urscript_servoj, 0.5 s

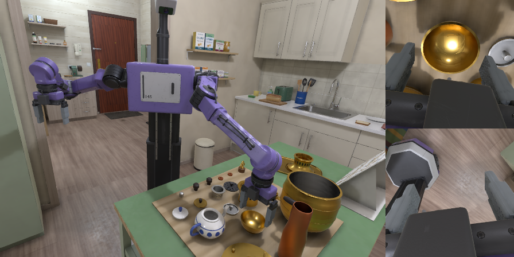R joints 142 115 55 132 -35 -149 84, 320 -430 285, 0 0 -100, 0 -100 0, 94. L joints 86 -15 -65 59 101 -77 -75, 601 387 79, 0 0 -100, -81 -59 -1, 94. Torso joints 838. Base. Camera 1156 121 578, -94 5 -34, 3 100 6
servoj([2.4845, 2.0023, 0.9538, 2.2977, -0.6037, -2.6051, 1.4574]) # right
rq_move(0) # right
servoj([1.5024, -0.2582, -1.1298, 1.0331, 1.7622, -1.3435, -1.3163]) # left
rq_move(1) # left
set_torso([0.838])
set_base([0.000, 0.000, 0.0000])

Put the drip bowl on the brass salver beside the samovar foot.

servoj([2.4843, 2.0033, 0.9542, 2.2981, -0.6034, -2.6054, 1.4575]) # right
servoj([1.4425, -0.2263, -1.1120, 0.9667, 1.7479, -1.2873, -1.3127]) # left
set_base([0.000, 0.000, 0.0003])
